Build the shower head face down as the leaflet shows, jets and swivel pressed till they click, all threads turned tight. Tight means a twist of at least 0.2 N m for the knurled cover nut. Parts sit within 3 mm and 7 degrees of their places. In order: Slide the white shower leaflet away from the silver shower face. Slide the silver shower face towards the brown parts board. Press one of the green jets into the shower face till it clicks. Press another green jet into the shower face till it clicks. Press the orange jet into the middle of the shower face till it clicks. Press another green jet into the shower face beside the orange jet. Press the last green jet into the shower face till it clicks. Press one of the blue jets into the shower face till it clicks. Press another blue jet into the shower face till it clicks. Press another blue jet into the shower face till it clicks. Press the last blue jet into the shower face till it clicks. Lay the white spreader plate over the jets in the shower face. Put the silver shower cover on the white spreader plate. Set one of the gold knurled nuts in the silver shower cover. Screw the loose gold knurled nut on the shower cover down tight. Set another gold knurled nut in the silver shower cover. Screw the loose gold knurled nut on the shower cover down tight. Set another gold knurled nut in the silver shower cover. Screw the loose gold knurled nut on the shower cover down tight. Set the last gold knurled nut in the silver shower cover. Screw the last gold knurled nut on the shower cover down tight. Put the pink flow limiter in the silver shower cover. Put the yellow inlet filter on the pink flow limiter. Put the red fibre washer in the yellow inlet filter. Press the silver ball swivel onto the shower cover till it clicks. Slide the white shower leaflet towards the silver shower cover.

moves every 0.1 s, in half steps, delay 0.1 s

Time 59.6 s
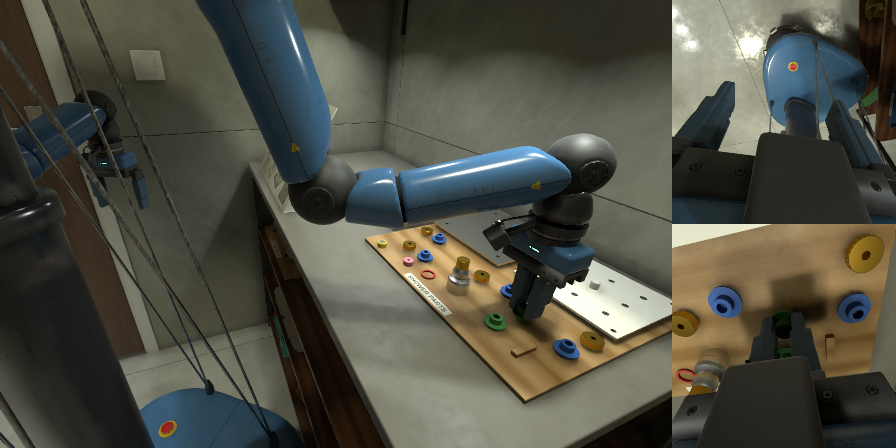C527 R578581346500600500537500407017e500535356 L373579438500600500600500491094e367532359

R497458517
R490456546
R485466576
R481484597
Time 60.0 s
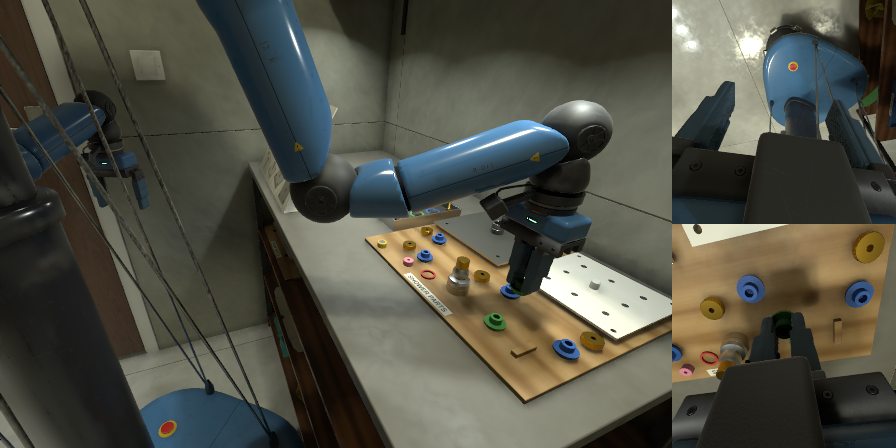C527 R577572353500600500537500407017e500535357 L373579438500600500600500491094e367532359

R479498605500500500500
R478500607501500498500
R480500608
R480500608502500501500
